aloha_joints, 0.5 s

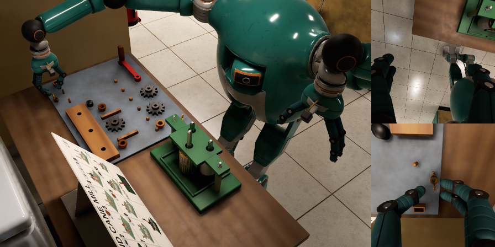R joints 89 76 -72 57 98 -83 7, 576 -506 74, 0 1 -100, 100 -10 0, 25, tips 0 -22 145, 12 21 146, -12 20 146. L joints -2 114 55 118 -55 104 -42, 323 333 306, 0 0 -100, 0 -100 0, 126, tips 0 75 145, 12 -74 147, -12 -74 147. Torso joints 425. Base. Camera 926 521 928, -49 -48 -73, -72 70 2
[-0.027, 1.987, 0.961, 2.065, -0.958, 1.814, -0.730, 1.00, 0.000, 0.075, 0.145, 0.012, -0.074, 0.147, -0.012, -0.074, 0.147, 1.560, 1.326, -1.261, 0.993, 1.708, -1.456, 0.117, 0.20, 0.000, -0.022, 0.145, 0.012, 0.021, 0.146, -0.012, 0.020, 0.146, 0.425, 0.000, 0.000, 0.000]

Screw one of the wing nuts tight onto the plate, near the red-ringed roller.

[-0.027, 1.987, 0.962, 2.065, -0.958, 1.814, -0.729, 1.00, 0.000, 0.075, 0.145, 0.012, -0.074, 0.147, -0.012, -0.074, 0.147, 1.516, 1.290, -1.260, 0.968, 1.696, -1.413, 0.089, 0.21, 0.000, -0.023, 0.145, 0.012, 0.021, 0.147, -0.012, 0.021, 0.147, 0.425, 0.000, 0.000, 0.000]
